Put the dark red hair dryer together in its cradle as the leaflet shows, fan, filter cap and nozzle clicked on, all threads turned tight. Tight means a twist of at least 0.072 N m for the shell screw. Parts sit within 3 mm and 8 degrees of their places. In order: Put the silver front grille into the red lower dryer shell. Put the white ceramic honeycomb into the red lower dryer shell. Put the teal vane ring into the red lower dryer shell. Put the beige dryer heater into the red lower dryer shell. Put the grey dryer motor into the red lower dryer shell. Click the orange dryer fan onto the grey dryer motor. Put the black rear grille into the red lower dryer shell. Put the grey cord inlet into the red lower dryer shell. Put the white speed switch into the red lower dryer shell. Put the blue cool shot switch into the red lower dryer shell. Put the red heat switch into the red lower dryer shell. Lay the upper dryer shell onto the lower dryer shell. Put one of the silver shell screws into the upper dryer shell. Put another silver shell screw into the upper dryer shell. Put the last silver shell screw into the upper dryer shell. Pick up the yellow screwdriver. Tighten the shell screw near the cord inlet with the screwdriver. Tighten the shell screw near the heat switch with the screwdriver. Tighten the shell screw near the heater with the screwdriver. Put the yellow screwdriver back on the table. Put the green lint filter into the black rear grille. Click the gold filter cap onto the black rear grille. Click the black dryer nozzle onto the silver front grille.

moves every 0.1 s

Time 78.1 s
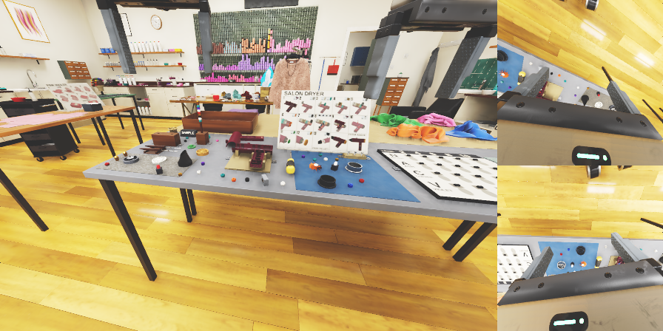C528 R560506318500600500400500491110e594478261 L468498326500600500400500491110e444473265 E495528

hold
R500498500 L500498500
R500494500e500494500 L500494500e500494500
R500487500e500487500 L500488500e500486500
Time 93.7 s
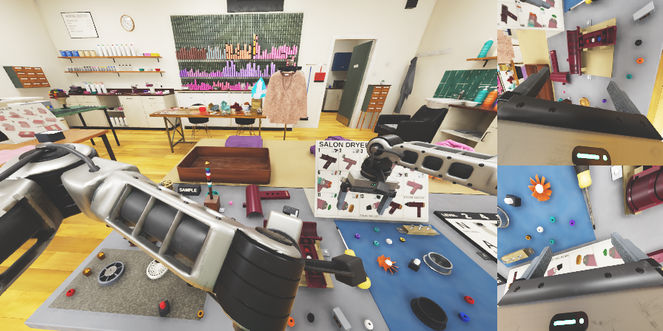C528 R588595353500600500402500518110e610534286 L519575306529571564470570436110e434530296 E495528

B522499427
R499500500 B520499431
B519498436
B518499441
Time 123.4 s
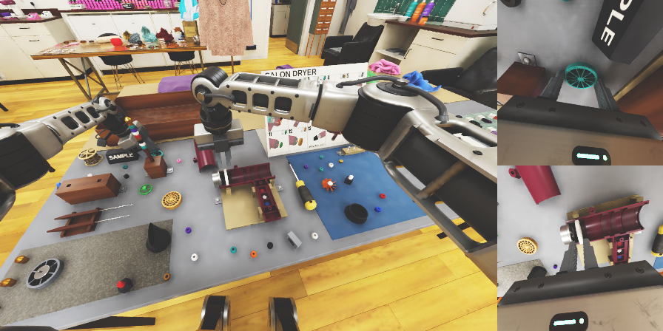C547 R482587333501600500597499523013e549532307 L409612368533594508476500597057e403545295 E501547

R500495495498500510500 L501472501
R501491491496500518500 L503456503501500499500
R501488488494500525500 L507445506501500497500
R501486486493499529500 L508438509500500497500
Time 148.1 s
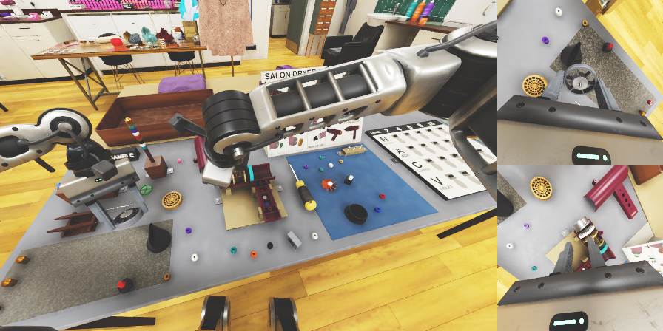C547 R481575317476586545516458589028e565516305 L434591295521590463425490435057e376542260 E501547

R491487482520474491500 L553485526491508490500
R492487482520475490500 L552485526491507490500
R493488483519477490500 L553485525491507489500e539508547
R494492487515482492500 L552485525492507489500e540500543
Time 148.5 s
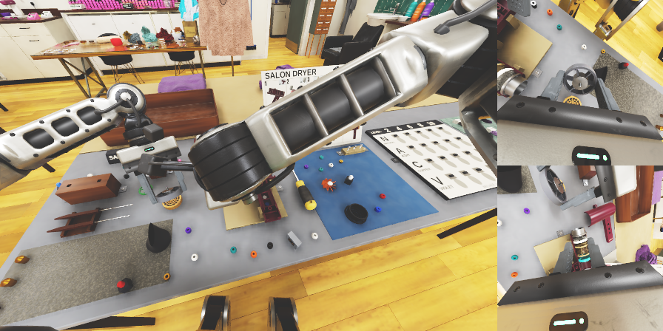C547 R478570309468575558477434572028e559508304 L456584306529580448417494445057e391549283 E501547

R496494491511488494500 L548486524493506489500e540498537
R498497496 L537489518494504491500e531493527
R499499499502498499500 L524493512496502494500
R500500500500500500500 L511497506
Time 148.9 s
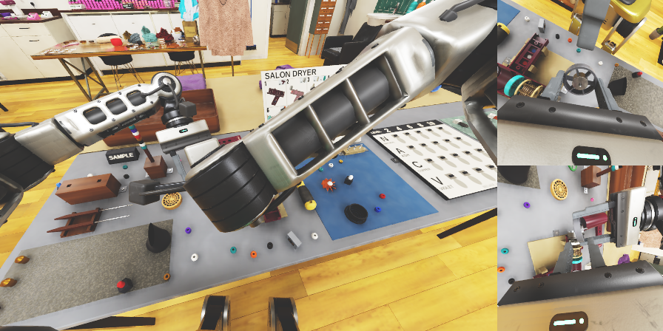C547 R477568307466570562466429561028e557505303 L472579314534571439413500451057e405546295 E501547

R500500500
L500500500500500500500
hold
hold
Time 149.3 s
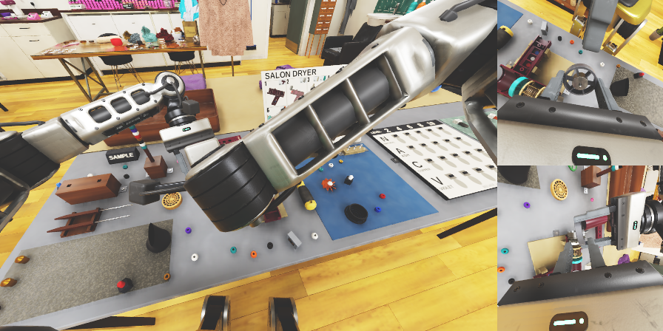C547 R477568307466571562466429562028e557505303 L473579315534571438413500451057e405547295 E501547

R497506506
R494512511500499500500
R493515513
R493513512
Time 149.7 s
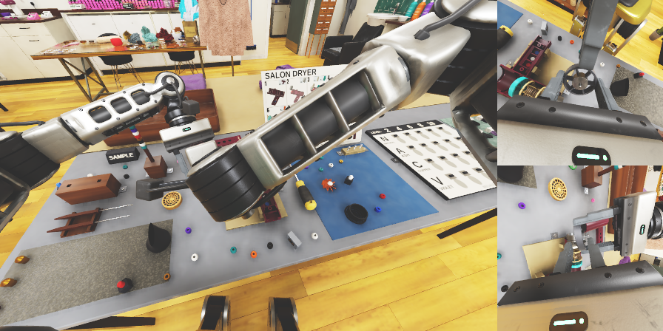C547 R474573311465571562465429561028e556508304 L473579315534571438413500451057e405547295 E501547

R495509508
R497506505
hold
hold
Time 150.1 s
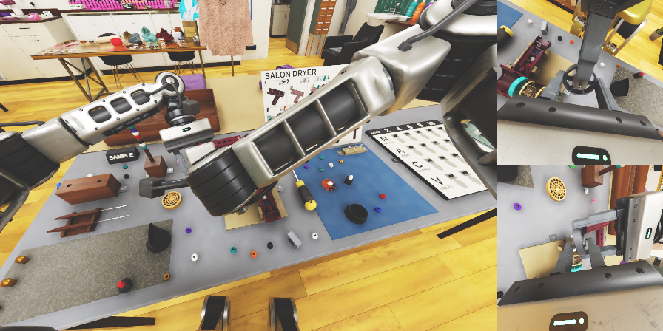C547 R473575313465571562465429561028e555510305 L473579315534571438413500451057e405547295 E501547

hold
R500500500500500500481
hold
hold
R500500500500500500494
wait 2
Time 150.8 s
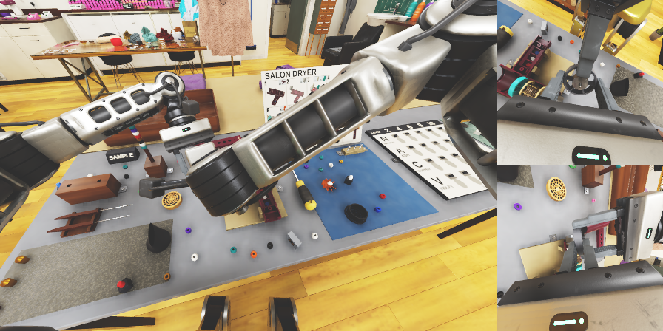C547 R473575313465571562465429562013e555510305 L473579315534571438413500451057e405547295 E501547

L500500500500500500518
hold
hold
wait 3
L499497503
